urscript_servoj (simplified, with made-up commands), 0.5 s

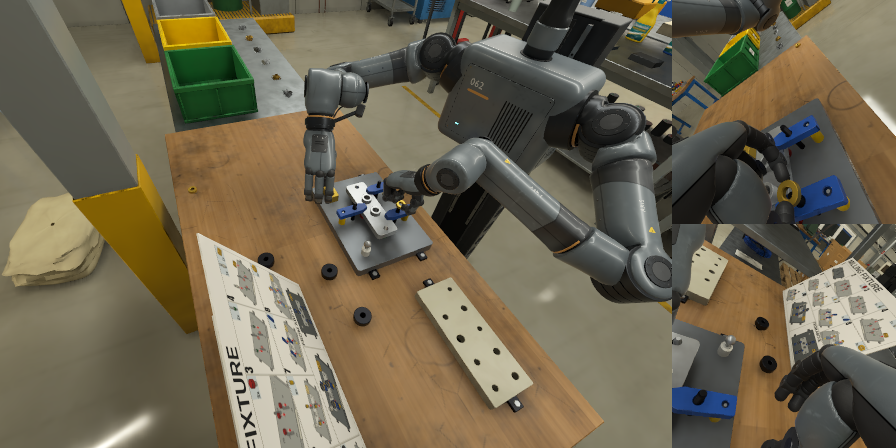R joints 35 58 -25 123 71 -75 7, 540 -137 132, 0 0 -100, 65 76 0, 40, tips 17 19 123, 26 75 125, 6 75 124, -15 75 121. L joints 46 51 -47 135 79 -70 -9, 397 -16 92, 1 0 -100, 1 100 0, 9, tips 16 -28 108, 25 -62 109, 6 -45 64, -14 -43 57. Torso joints 604. Base. Camera 878 261 626, -45 -46 -76, -77 64 7
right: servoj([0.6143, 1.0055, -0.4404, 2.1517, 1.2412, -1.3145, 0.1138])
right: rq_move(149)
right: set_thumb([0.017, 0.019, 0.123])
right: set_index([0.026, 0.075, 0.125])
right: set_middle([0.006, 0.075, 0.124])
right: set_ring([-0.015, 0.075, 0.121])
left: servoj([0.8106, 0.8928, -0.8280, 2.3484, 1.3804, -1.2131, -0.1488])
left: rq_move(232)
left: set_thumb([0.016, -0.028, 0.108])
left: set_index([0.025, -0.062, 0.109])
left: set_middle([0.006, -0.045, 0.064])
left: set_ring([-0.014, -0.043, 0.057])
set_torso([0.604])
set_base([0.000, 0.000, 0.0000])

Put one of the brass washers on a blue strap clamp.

right: set_thumb([0.017, 0.019, 0.124])
right: set_index([0.026, 0.076, 0.125])
left: servoj([0.8016, 0.8848, -0.8463, 2.3329, 1.3614, -1.2015, -0.1628])
left: rq_move(255)
left: set_thumb([0.018, -0.034, 0.106])
left: set_index([0.025, -0.056, 0.106])
left: set_ring([-0.013, -0.042, 0.057])
set_base([0.000, 0.000, 0.0003])
